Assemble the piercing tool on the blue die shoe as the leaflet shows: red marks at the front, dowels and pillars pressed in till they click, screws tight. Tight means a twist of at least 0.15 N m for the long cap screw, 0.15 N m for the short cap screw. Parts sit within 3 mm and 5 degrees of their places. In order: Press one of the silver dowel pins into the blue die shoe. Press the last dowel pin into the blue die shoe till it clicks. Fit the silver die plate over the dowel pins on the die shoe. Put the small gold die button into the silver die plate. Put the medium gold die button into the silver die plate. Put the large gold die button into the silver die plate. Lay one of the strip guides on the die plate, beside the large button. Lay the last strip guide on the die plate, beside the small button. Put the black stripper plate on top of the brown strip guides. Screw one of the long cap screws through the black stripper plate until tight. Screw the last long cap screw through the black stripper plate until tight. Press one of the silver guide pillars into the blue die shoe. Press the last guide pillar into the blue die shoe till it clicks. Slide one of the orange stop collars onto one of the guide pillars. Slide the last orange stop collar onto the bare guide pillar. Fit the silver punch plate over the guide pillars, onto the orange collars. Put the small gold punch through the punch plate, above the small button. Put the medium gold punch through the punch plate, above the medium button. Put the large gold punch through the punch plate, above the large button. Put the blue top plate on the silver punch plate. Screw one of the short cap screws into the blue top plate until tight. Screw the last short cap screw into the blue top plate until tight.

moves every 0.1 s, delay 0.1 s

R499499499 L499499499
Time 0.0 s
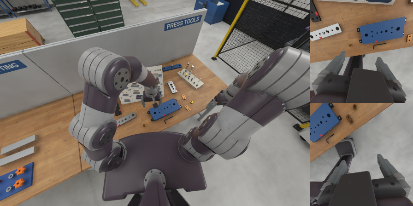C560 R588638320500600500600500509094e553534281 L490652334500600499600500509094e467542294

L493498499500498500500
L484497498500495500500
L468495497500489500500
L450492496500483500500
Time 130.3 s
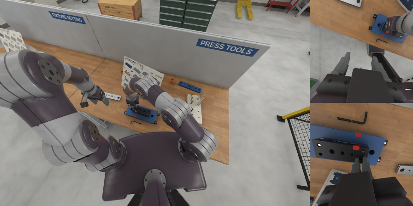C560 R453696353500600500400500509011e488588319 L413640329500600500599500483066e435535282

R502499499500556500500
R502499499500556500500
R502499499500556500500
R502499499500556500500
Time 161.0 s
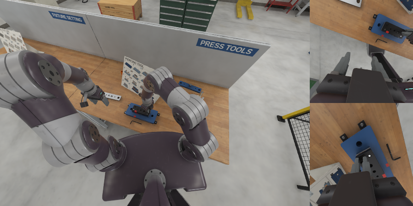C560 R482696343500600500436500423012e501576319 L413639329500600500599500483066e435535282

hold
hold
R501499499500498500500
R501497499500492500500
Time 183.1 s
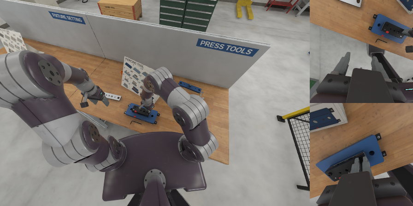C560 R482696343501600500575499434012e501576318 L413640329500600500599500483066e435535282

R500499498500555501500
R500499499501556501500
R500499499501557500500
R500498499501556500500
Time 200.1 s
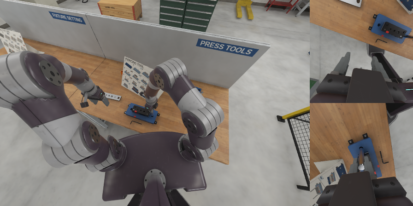C560 R490680337501600500450501414020e508560310 L413640329500600500599500483066e435536282

R501511499
R501510499
R501513499
R501517499
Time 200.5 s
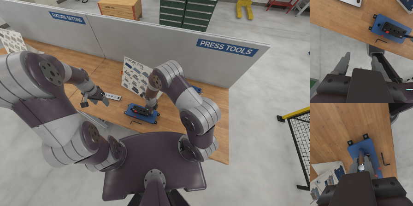C560 R490686337501600500450500414020e507564312 L413640329500600500599500483066e435536282

R501516499
R501513499
hold
R501507499
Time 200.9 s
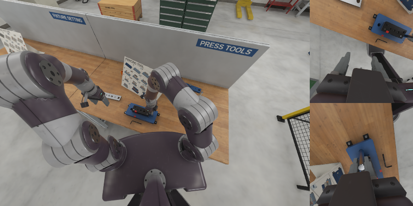C560 R489690338501600500450501414020e506568315 L413640329500600500599500483066e435536283

hold
hold
R501502499
R502498499
R501497499
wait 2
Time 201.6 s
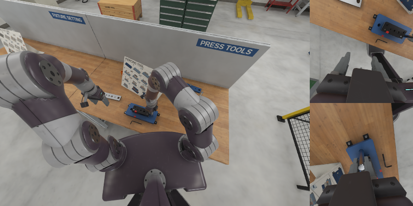C560 R490689337500600500450500414020e506568314 L413640329500600500599500483066e435536282

hold
R501498499500500500510
hold
R501497499
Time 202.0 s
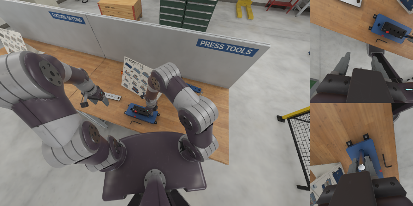C560 R490689337501600500450501414030e506568314 L413640329500600500599500483066e435535282

R501491499
R501484499
R501475499
R501470499
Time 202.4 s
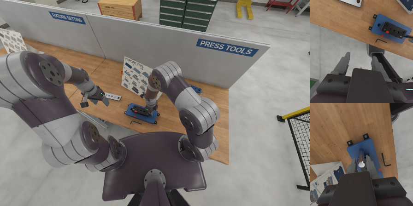C560 R490686337501600500450501414030e507565313 L413640329500600500599500483066e435536282

R502472499
R501478499
R501487499
R501494499
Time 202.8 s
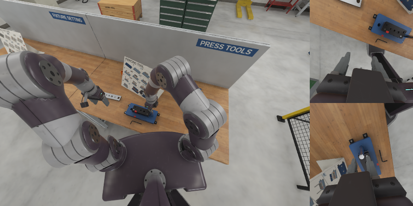C560 R490674337501600500450501414030e510557308 L413640329500600500599500483066e435536282

hold
hold
hold
B503501502
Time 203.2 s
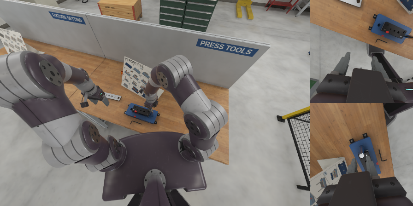C560 R490673337501600500450500414030e511556307 L413640329500600500599500483066e435536282

B513503509
B526507518
B539510526
B549513532
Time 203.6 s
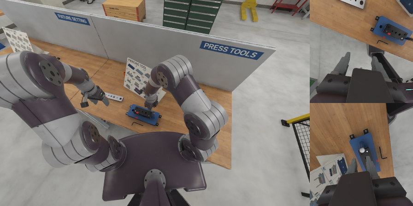C560 R489673338500600501450501414030e511556308 L413639330500600501599501483066e435536283

B555515537
B555516538
B554515536
B547513531
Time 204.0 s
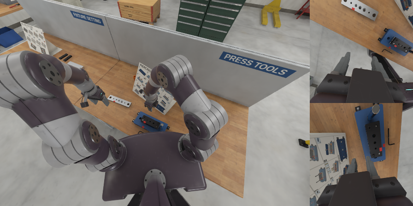C560 R490673336501600500450500414030e511556306 L413640329500600500599500483066e435536281

B538510526
B525507518
B512503508
hold
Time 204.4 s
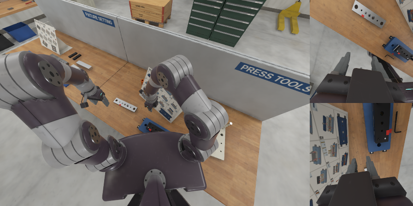C560 R490673335501600500450500414030e512556304 L414640328500600500599500483066e436535279

hold
hold
hold
hold
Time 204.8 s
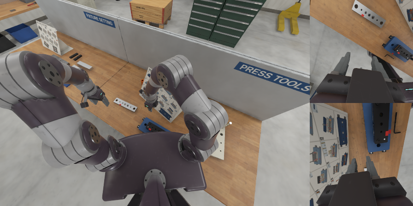C560 R490673337501600500450501414030e510556308 L413639329500600501599500483066e435535283

hold
hold
hold
hold
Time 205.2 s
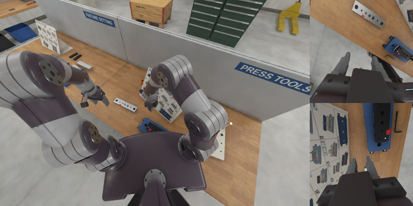C560 R490673337501600500450500414030e511556307 L413640329500600500599500483066e435536282

R510500498500500500507
R522500496500499500500
R539500493500498500500
R554501489500497500500
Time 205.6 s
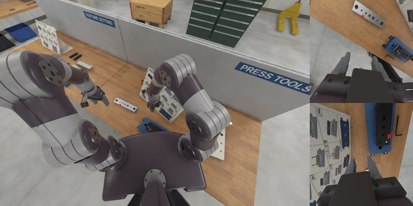C560 R496673336501600500451500413037e513555307 L413640329500600500599500483066e435536282

R562501488500497500500
R565501487500497500500
R566501487500497499500
R565501488500497499500
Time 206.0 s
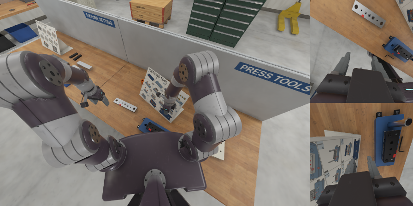C560 R522674331499600500455500411037e527552307 L413640329500600500599500483066e435536282

R564501488500497499500
R565501488500497498500
R566501487500497498500
R566500487500497498500
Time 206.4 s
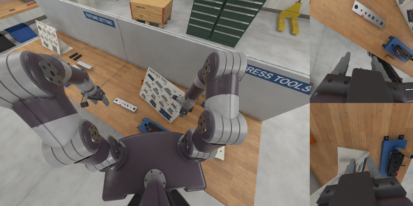C560 R552675326499600500459500409037e549550306 L413640329500600500599500483066e435536282

R566500487499497498500
R566501487499497498500
R566501487499497498500
R566501487500497498500
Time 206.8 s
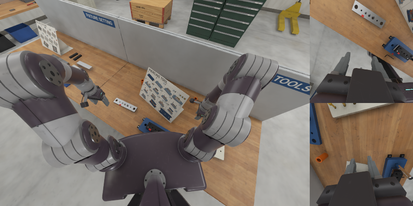C560 R576675322499600500463500407037e562551303 L413640329500600500599500483066e434536282

R566500488500497498500
R565500487499497499500
R565500487499497499500
R565501488499498498500
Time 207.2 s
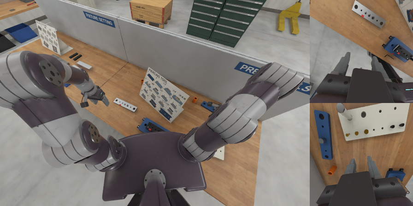C560 R603676317499600500467500406037e578555298 L413640329500600500599500483066e434536282

R562501488499498498500
R555500489499497498500
R543500492
R530500494500499499500
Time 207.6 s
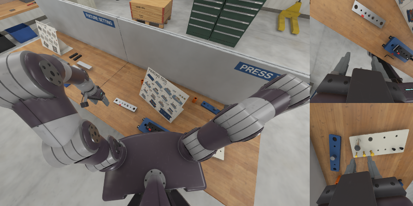C560 R628677312499600500471499404037e591562293 L413640329500600500599500483066e434536282

R517499497500499499500
R507499498
hold
hold
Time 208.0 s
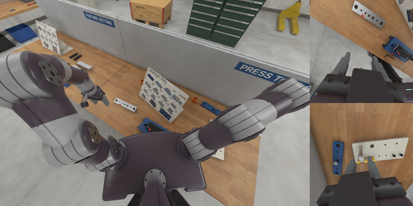C560 R634677311500600500472499404037e595565292 L413640329500600500599500483066e434536282

hold
hold
R499498500
R498498500
hold
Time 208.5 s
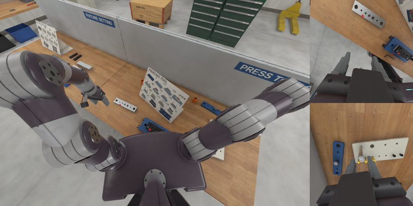C560 R634677311500600499472499404037e595565292 L413640329500600500599500483066e434536282

hold
hold
R499505499
R500512500
R500516500
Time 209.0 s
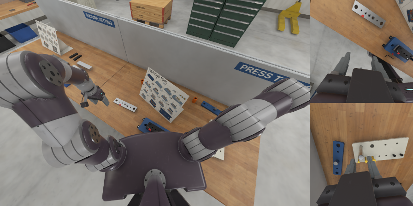C560 R634677311500600499472499404037e595565292 L413640329500600500599500483066e434536282

R500516500
R499516499
R499515499
R499513499
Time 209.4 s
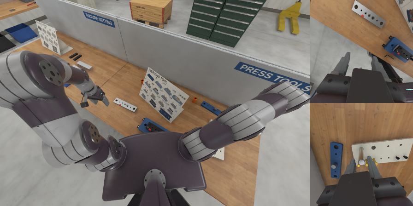C560 R634685312500600499472499404037e598570293 L413640329500600500599500483066e434536282

R499510499
R499505499
hold
hold
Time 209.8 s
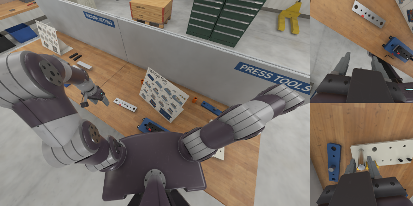C560 R634690311500600499472499404037e599574294 L413640329500600500599500483066e434536282

R499498499501500500464
hold
hold
R499499500
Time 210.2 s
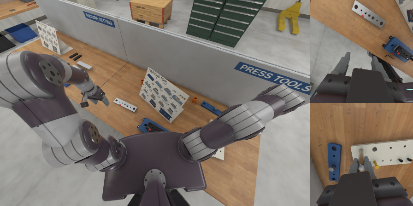C560 R634689311500600500472500404020e599574294 L413640329500600500599500483066e434536282

hold
hold
R499493499
R499487499
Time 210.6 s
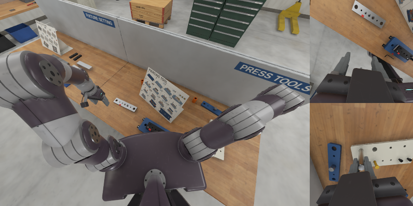C560 R634689312500600500472500404020e599573294 L413640329500600500599500483066e434536282

R499482500
R499478499
R499468499500499500500
R498458499500498500500
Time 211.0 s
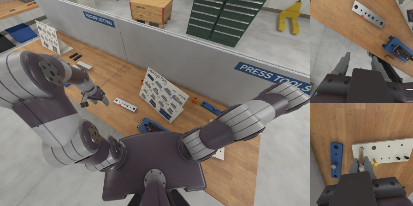C560 R634683312500600500472500404020e597569293 L413640329500600500599500483066e434536282

R493452500500498500500
R486452502500497500500
R471464506500497500500
R457478510500497500500
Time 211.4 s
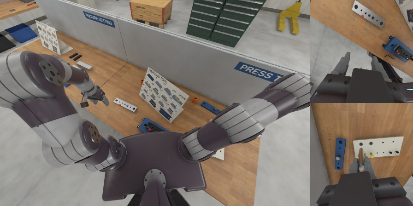C560 R631665312500600500475500403020e589556290 L413640329500600500599500483066e434536282

R443490514500497501500
R435496516500497501500
R432498516500497501500
R432498516500496501500
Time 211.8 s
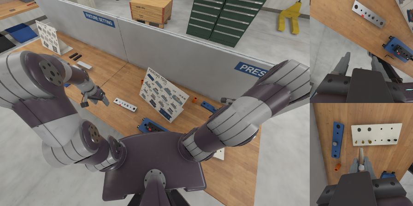C560 R610660318501600500479500402020e574547291 L413640329500600500599500483066e434536282

R432499516500496501500
R432499515500497501500
R431499515500497502500
R431499513501497502500
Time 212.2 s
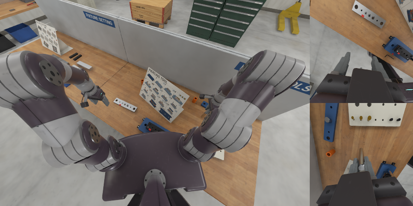C560 R581659325502600500484500401020e559543294 L413640329500600500599500483066e434536282

R431499509501496501500
R431498503500496501500
R430498497500497502500
R431499492500497502500
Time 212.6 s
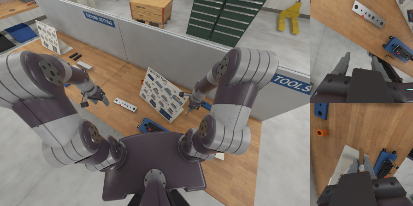C560 R552659330502600500489500401020e545541295 L413640329500600500599500483066e435536282

R432499488500497502500
R432499486500496502500
R432499486500496502500
R431499486500497502500
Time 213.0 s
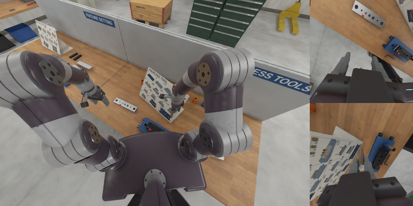C560 R524659326501600500494500400020e532541293 L413640329500600500599500483066e435536282

R431499486500497502500
R432500486499497502500
R437506487499497502500
R445514489500496501500
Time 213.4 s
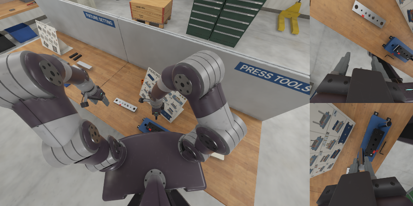C560 R494660320501600500498500400020e518543292 L413640329500600500599500483066e435536282

R460527492500496501500
R475536494500497502500
R488536496500498502500
R497529498500498501500
